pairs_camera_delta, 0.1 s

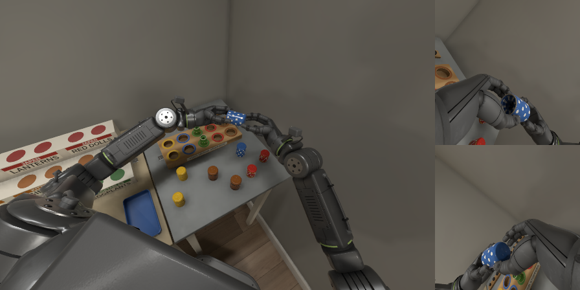R 93 -75 532, -92 -30 25, 38 -60 71, 39, tips 12 12 105, 20 63 105, 5 63 106, -8 36 47, -18 35 43. L 41 -90 547, 92 28 -27, -38 54 -75, 35, tips 12 -15 104, 20 -62 105, 5 -63 105, -8 -34 49, -18 -34 43. Base. Head 22 51. Camera 618, 0 -63 -77

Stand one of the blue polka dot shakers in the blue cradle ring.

R: position x=+14 y=+25 z=+0 rotation rx=+0.5 ry=+4.5 rz=-9.0 grip=+5 thumb thumb_x=+0 thumb_y=-4 thumb_z=+0 index index_x=+0 index_y=+4 index_z=+0 middle middle_x=+0 middle_y=+4 middle_z=+0 ring ring_x=+0 ring_y=+0 ring_z=+1 little little_x=+1 little_y=-1 little_z=+0 | L: position x=-39 y=-7 z=+21 rotation rx=+3.0 ry=-6.2 rz=+4.7 grip=-15 thumb thumb_x=+1 thumb_y=-16 thumb_z=-3 index index_x=-1 index_y=+9 index_z=-2 middle middle_x=+0 middle_y=+8 middle_z=-2 ring ring_x=+0 ring_y=-1 ring_z=-1 little little_x=+0 little_y=+0 little_z=+0 | base forward=+0 left=+0 turn_left=+0.0 | head pan=-0.1 tilt=+0.0
